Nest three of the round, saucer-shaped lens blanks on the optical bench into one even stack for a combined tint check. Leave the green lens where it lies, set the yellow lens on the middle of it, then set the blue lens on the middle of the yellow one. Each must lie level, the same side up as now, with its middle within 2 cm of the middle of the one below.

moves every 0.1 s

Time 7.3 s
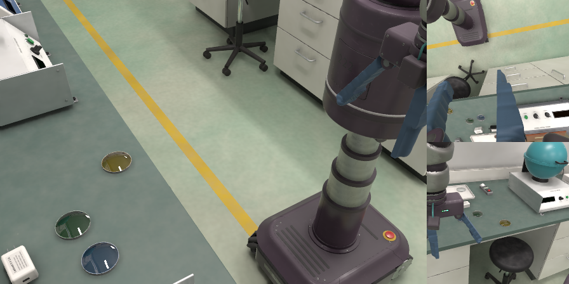C542 R577616371500600499551499414116e591492408

R500498501
R494501505
R484504509499500501500
R470507513498501503500
R458510516496503505500
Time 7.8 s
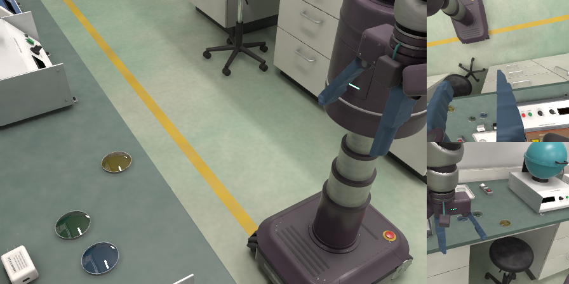C542 R567619375497600497550499413116e586493409

R451512518495504507500
R449513519494504509495
R449512519494505510500
R448512519494505511491
R448512520494505511500
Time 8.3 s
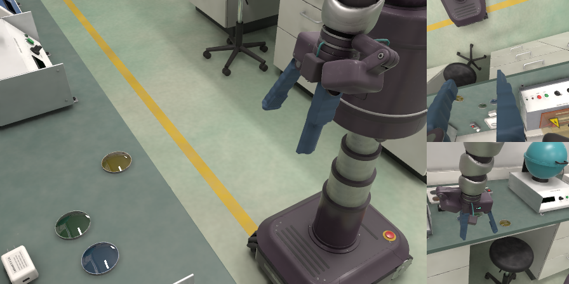C542 R539628385483598487544495410107e572498416

R449512520494505511495
R448512519494505511500
R449512519495504511500
R449511519495504511500
R449511520494505511496
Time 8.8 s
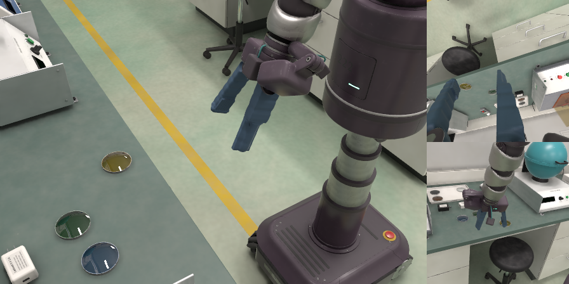C542 R513635394468593479538493408102e558507422

R448511520495504509500
R450512519497503506495
R451512518498502504500
R451512518499501503495
R451512518
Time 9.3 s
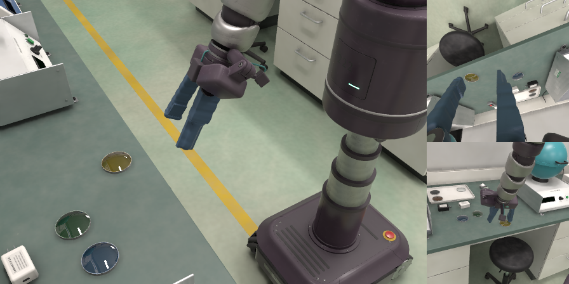C542 R483643405460589477535491407088e536517431

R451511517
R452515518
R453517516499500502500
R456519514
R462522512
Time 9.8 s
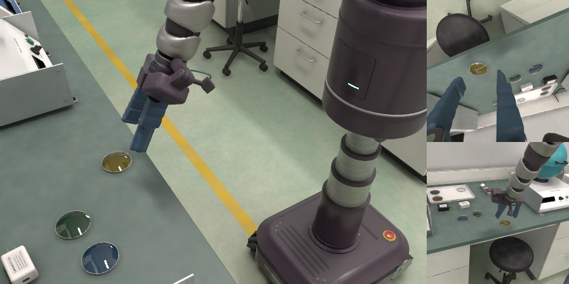C542 R457654414460589476535491407088e514530446

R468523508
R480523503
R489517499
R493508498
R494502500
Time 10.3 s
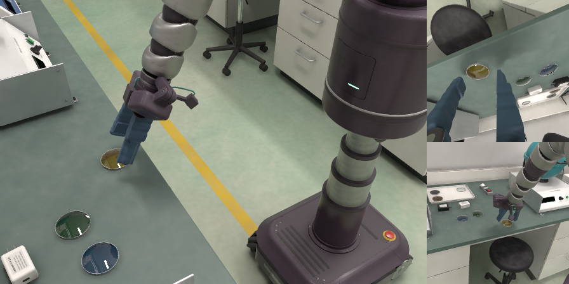C542 R450664417459588476535491407088e509544450

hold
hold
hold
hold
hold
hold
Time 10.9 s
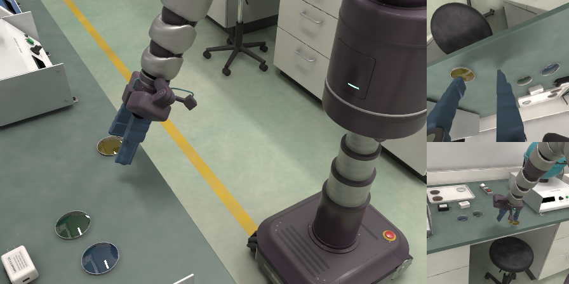C542 R449665417459588477535491407088e508544450

R502496500
hold
hold
R496497508
R490499518499501500500
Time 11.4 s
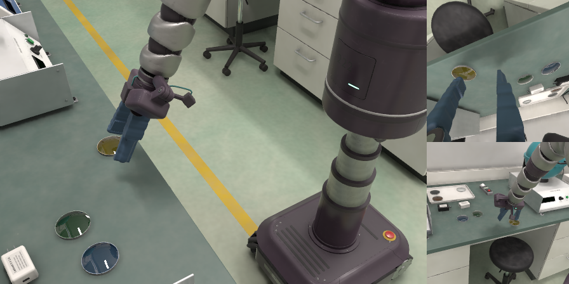C542 R447664419458588476535491407088e508544451

R484503530499505500500
R478509535500507500500
R477515525501506500500
R484522509501504500500
R490517500
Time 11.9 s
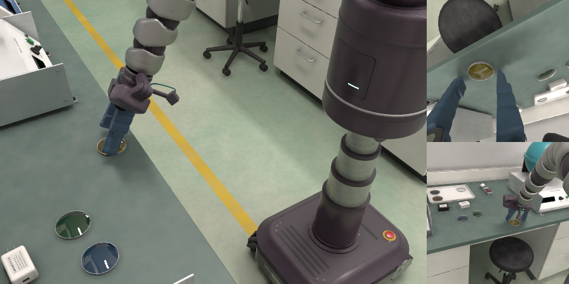C542 R437671431458588479526490404088e506553457

R497509499
R500502500
hold
hold
hold
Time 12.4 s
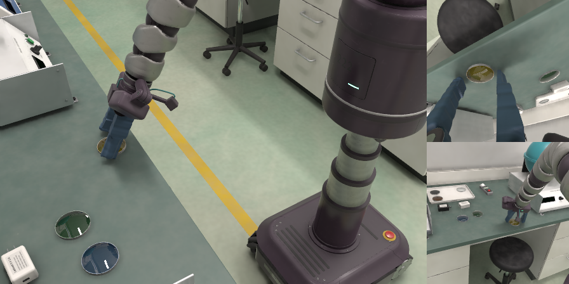C542 R437673431457588480526491404088e506556455

R500498502500500501472
R499498504
R500498504
hold
hold
hold
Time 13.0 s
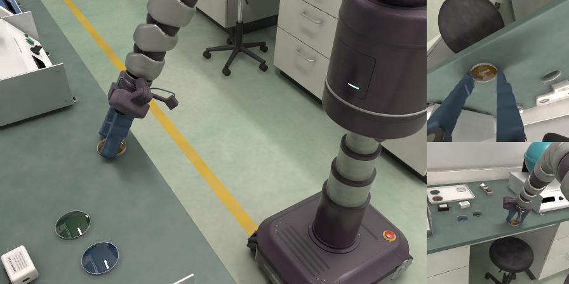C542 R437673432456588480526491404065e506556456

R501498500500500500492
hold
hold
R502489500
R504479500
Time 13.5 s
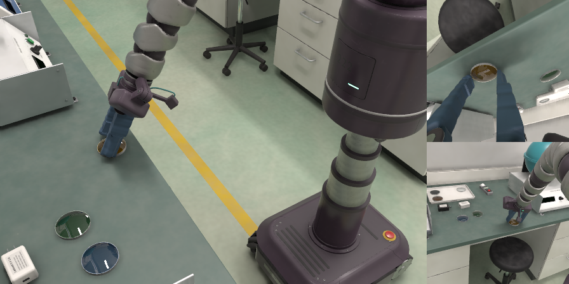C542 R437671432456587480526491404065e506554456

R507469493500499499500
R507465484500498498500e507474496
R502471469501497499500e507482479
R498484457501496500500e502496464
R496494450501495500500
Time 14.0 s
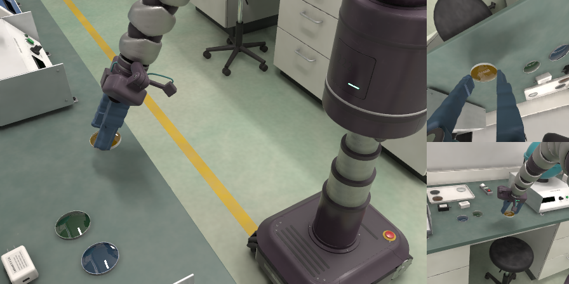C542 R437658419458588478530491405065e508544450

R495498449500494500500
R494498449500494501500
R495497449499495502500
R495498449499495502500
R494497449499495502500
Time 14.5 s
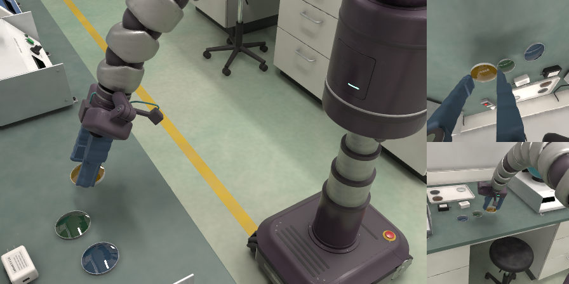C542 R434657391461588475539492408065e509551428

R495502451499495501500
R494503455498496502500
R496508467
R499509481
R499506493
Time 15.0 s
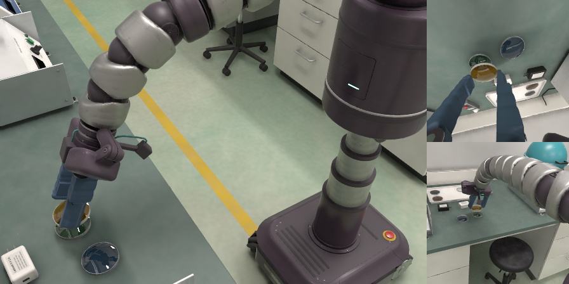C542 R432661369462588472545492411065e510566415

R499503501
R499500503500500500500
hold
hold
hold
hold
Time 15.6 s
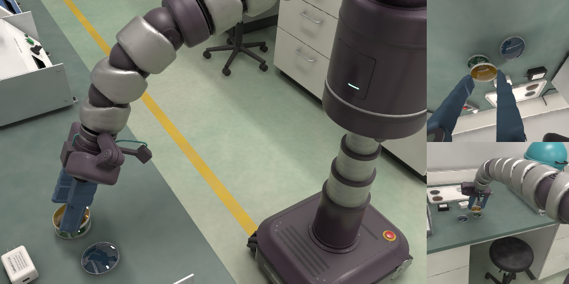C542 R431662370462588472545491411065e510567416

hold
R497505505
R494511508
R493513507499501501500
R498511504e496512504
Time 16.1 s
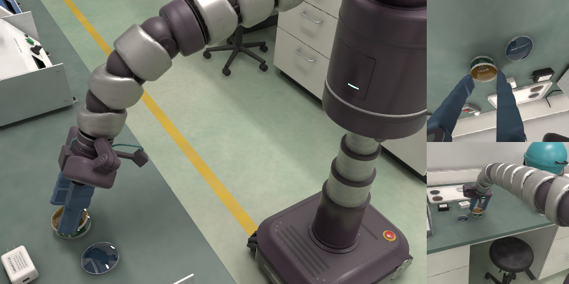C542 R429667372461588472544491411065e509573417

R501508503e496508503
R501503501500500500516e496507502
R500500501e498507501
hold
hold
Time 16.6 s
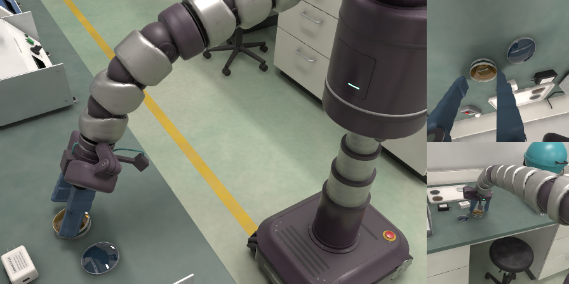C542 R429669372461588473544492411081e508574418

hold
hold
R503490500
R505480499500499500500
R508472498500495500500
R511473499500489500500
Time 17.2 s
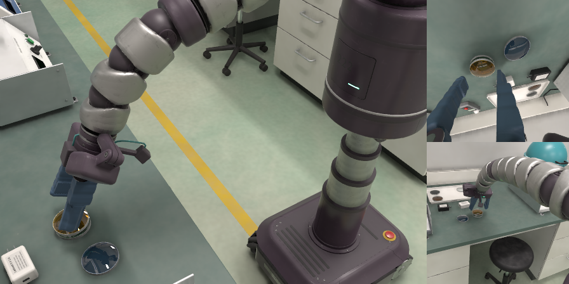C542 R430664372461587472545491411081e508565418

R512479498499485500500
R515487497499483499507
R517492495499482499500
R518494495499481499500
R518496495499481499500
